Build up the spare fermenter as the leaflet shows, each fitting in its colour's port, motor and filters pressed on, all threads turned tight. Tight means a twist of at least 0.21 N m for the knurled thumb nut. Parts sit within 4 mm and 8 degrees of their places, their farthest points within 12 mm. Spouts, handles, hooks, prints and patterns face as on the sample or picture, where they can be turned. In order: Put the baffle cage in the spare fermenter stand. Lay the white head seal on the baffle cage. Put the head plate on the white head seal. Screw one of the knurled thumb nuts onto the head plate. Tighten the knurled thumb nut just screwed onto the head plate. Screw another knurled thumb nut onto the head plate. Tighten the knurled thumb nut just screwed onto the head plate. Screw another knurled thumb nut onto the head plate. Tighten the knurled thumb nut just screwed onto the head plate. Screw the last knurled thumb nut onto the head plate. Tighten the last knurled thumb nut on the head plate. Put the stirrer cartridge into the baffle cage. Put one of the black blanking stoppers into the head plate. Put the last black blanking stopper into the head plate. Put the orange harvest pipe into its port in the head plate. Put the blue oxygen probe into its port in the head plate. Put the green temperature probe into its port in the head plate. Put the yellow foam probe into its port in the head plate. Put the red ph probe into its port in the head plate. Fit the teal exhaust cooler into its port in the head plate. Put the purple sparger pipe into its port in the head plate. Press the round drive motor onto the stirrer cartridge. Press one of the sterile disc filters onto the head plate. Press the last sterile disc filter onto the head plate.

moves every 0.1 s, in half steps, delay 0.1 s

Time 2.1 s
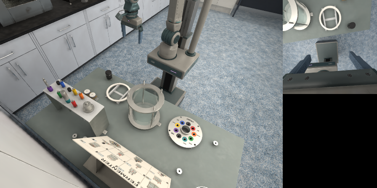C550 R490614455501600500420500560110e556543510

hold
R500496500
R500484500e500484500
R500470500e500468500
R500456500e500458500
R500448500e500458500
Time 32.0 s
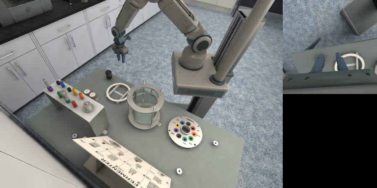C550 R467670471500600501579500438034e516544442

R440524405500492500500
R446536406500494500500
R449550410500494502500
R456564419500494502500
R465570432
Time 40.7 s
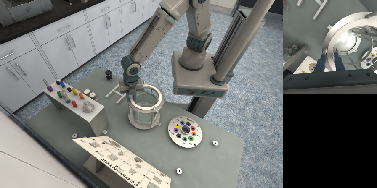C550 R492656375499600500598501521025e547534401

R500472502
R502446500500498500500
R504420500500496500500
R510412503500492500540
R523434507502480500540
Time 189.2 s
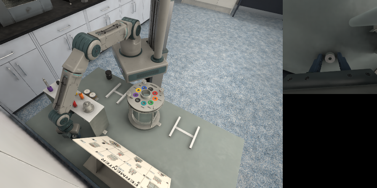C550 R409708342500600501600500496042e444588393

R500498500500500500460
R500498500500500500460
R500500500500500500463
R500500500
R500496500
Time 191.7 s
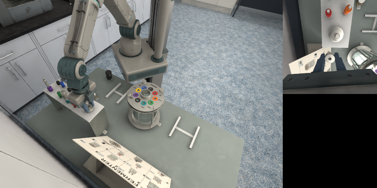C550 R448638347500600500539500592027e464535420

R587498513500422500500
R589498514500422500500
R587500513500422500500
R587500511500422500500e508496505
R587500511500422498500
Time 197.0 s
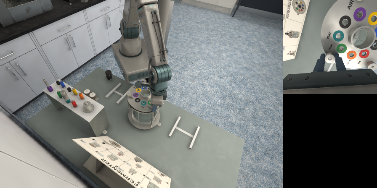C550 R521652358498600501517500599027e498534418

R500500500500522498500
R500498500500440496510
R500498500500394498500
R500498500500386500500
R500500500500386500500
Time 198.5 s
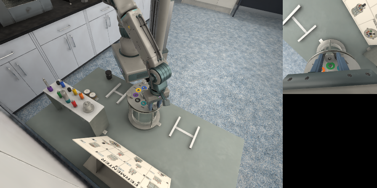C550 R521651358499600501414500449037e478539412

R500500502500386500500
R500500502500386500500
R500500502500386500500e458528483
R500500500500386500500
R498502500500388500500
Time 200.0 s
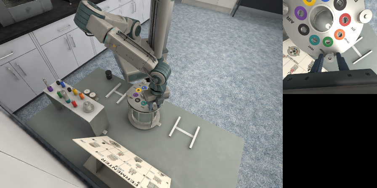C550 R521652358499600501591500542037e452561401

hold
hold
R500500500500548500484
R500500500500594500500
R500498500498614500500
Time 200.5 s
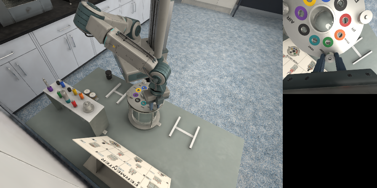C550 R521652358499600501596501526027e451562401

R500498500500614500500e525466513
R500498500500614500493
R500500500500614500504
R500500500500614502500
R500500500500616502500e533470514
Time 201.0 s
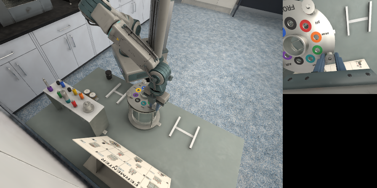C550 R521652358499600501572501431027e459553404

R500500500500616500500
R500498500500610500500
R500498500500584500500
R500498500500556500500
R500498500500540500500
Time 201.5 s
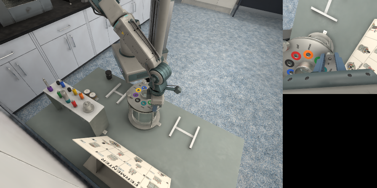C550 R521652358499600501491501400027e467545408

R500498500500538500500
R500498500500538500500
R500498500500542500500
R500498500500568500500
R500498500500596500500
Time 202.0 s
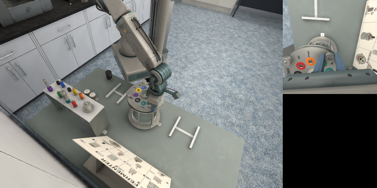C550 R521652358499600501454500411027e471543409

R500500500500610500500
R500500500500614500500
R500500500502614500500e533486512
R500500500500610500500
R500498500500584500500
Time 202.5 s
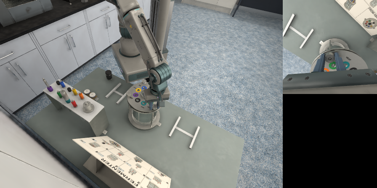C550 R521652358499600501400499490027e480538412

R500498500500556500500
R500498500500540500500
R500498500500538500500
R500498500500538500500
R500498500500542500500
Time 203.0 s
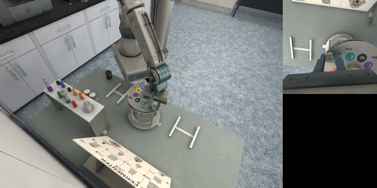C550 R521652358500600501408499538027e485536414

R500500500500568500500
R500500500500596500500
R500500500500610500500
R500500500500614500500
R500500500500614500500
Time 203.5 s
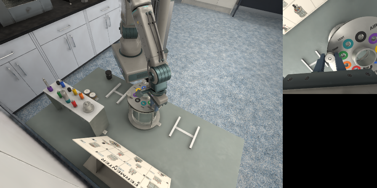C550 R521652358500600501459499591027e492535416

R500500500500600500500e525496509
R500500500500524500500
R500500500500444500510
R500500500500424500500
R500500500500444500500
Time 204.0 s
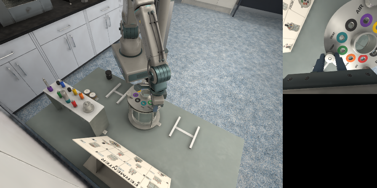C550 R521652358500600501482499598037e495534417

R500498502500460500500
R500498502500462500500
R498500500500462500500
R500500500500458500500
R500500500500432500500
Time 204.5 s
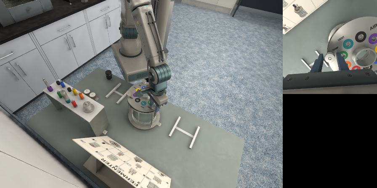C550 R521652358500600501446499584037e492535416

R500500502500404500500
R498500500500390500500
R500500500500386500500
R500500500500386500500e457514485
R500500502500386500500
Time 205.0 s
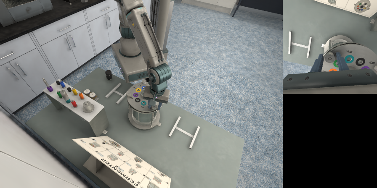C550 R521652358499600501401499511037e484537414

R498500500500388500500
R500500500500388500500
R500500500500386500500
R500500502500386500500
R500500502500386500500
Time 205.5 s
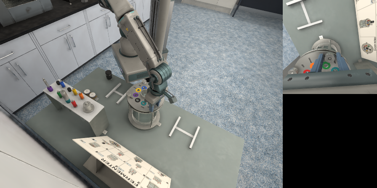C550 R521652358499600501439500421037e474541410

R500500500500386500500e458528483
R500500500500386500500
R500500500500388500500
R500500500500386500500
R500500500500386500500
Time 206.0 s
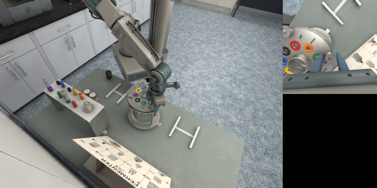C550 R521652358499600501537501407037e464548406

R500500500500386500500
R502500502500386500500e464538484
R500500502500386500500
R498500500500388500500
R500500500500388500500
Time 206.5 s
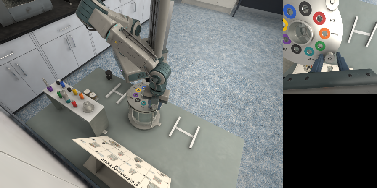C550 R521652358499600500599501484037e455557402

R502500500500386500500
R500500500500386500500e475540487
R500500500500394500500
R500500500500432500500
R500500500500472500500
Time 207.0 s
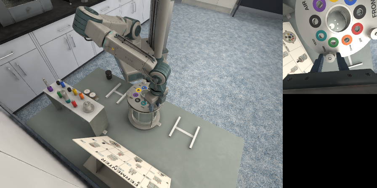C550 R521652358499600500569501573037e449566400

hold
hold
R500500502500548500484
R500500502500592500500
R502498502500612500500e519470510
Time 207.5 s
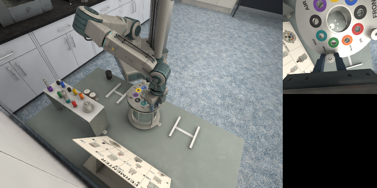C550 R521652358499600500580501560026e449565400

R500498500500614498500
R500498500500614500500
R500498500500614500495
R500498500500612500500
R500498500500612500500e529466513
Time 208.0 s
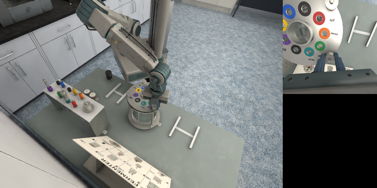C550 R521652358499600501593501463026e455556403

R500498500500614500500
R500498500500614500500
R500498500500614500500
R500498502500614500500
R500498502500614500500e533474514
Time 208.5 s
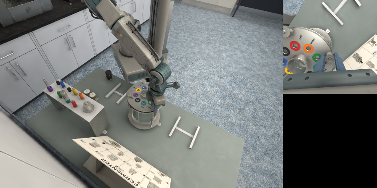C550 R521652358499600501517501401025e464548406

R500498502500612500500
R500498502500612500500
R500498502500614500500
R500498502500614500500
R500498502500608500500
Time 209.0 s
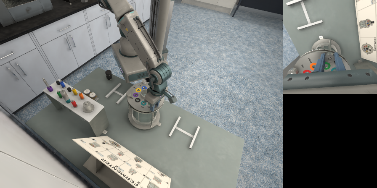C550 R521652358499600501424500434025e474541410

R500498502500582500500
R500498502500556500500
R500498502500540500500
R500498502500538500500
R500498502500536500500
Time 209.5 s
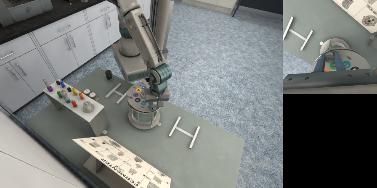C550 R521652358499600501401499490025e481538413

R500498502500542500500
R500498502500568500500
R500498502500594500500
R500498502500608500500e527492509
R500498502500612500500
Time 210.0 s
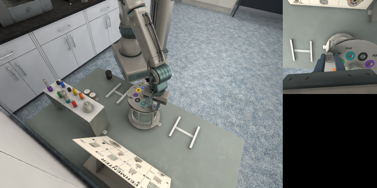C550 R521652358499600501413499549025e486536414

R500498502500614500500
R500498502500614500500
R500498502500614500500
R500498502500604500500
R500498502500552500500
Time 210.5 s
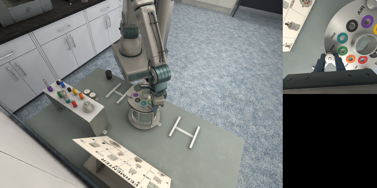C550 R521652358499600501496499600025e495534417

R500498502500496500500
R500498502500468500500
R500498502500462500500
R500498502500460500500
R500498502500456500512
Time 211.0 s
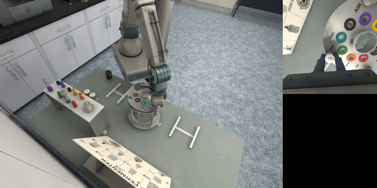C550 R521652358499600501490499599025e496534417

R500498502500432500500
R500500500500404500500
R498500500500390500500
R498500500500386500500
R500500500500386500500
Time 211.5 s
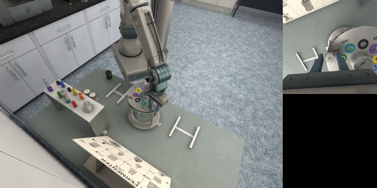C550 R521652358499600500424499565037e490535416

R500500500502386500500e458516483
R500500500500386500500
R500500500500386500500
R500500500500386500500
R500500500500386500500
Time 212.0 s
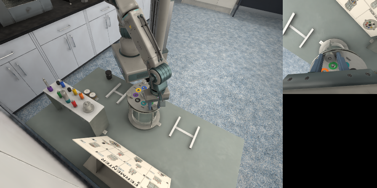C550 R521652358499600501405499468037e479538412

R500500500500388500500
R500500502500388500500
R500500500500386500500e458526483
R500500500500386500500
R500500500500386500500
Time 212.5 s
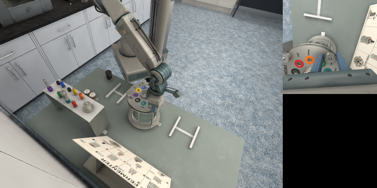C550 R521652358499600500479500402037e469544408

R500500502500386500500
R500500502500386500500
R500500500500386500500e464536484
R500500500500386500500
R500500500500388500500
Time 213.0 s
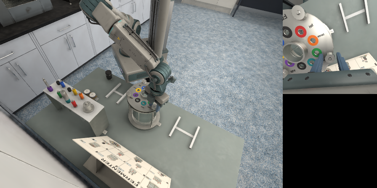C550 R521652358499600500573501432037e460551404

R500500500500388500500
R500500500500386500500e469538487
R500500500500386500500
R500500500500386500500
R500500502500386500500e477538489
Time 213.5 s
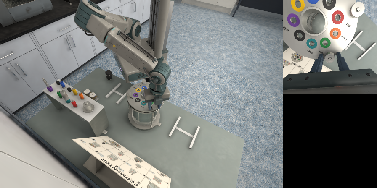C550 R521652358499600501596501527037e452561401

R500500502500394500500
R498500500500432500500
R500500500500474500500
hold
hold
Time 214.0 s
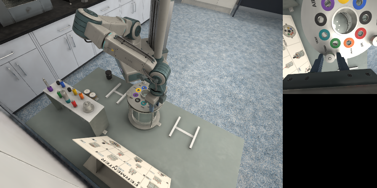C550 R521652358499600500563500578037e448567399

R500500500500546500483
R500498500500592500500
R500498500500612500500e517468510
R500498500500614500500
R500498500500614500493
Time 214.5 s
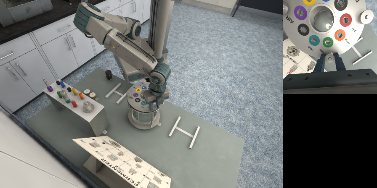C550 R521652358499600501596500527026e451563400

R500498500500614500504
R500498500500614500500e527466513
R500498500500614502500
R500498500500614502500
R500498502500614500500
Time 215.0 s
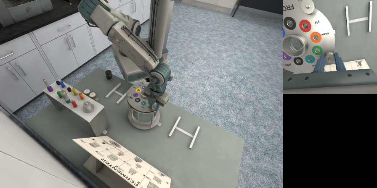C550 R521652358499600501572501431026e458554404

R500498502500614500500e531470513
R500498502500612500500
R500498502500612502500
R500498502500614502500
R500498502500614500500
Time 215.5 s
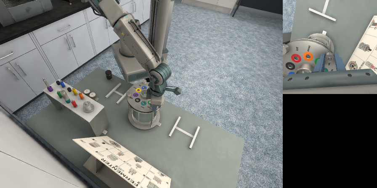C550 R521652358499600501479500402026e467545407

R500498502500610500500
R500498502500584500500
R500498502500556500500
R500498502500540500500
R500498502500536500500
